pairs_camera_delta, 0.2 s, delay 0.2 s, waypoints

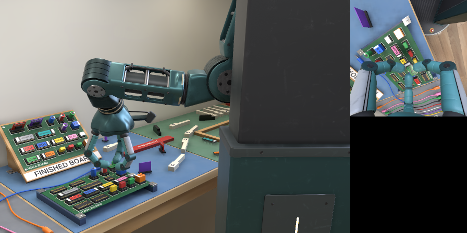R -147 122 960, -2 96 29, -22 28 -94, 20, tips 0 -18 135, 17 10 137, -15 9 137. Base. Camera 469, 2 -96 -28

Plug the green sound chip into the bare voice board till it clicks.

position x=-58 y=+44 z=-62 rotation rx=-0.7 ry=+0.4 rz=+0.2 grip=-14 thumb thumb_x=+0 thumb_y=+0 thumb_z=-1 index index_x=-5 index_y=-3 index_z=-2 middle middle_x=+4 middle_y=-2 middle_z=-2
